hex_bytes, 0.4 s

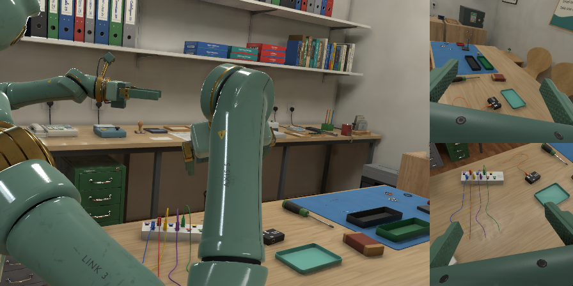R 33 157 673, 1 57 82, 95 -25 17, 110. L -150 95 1102, 100 2 7, 7 -3 -100, 110. Camera 464, 2 19 98, 100 -10 0

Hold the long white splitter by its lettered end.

8008018018008008000006A68928E4552831A59000
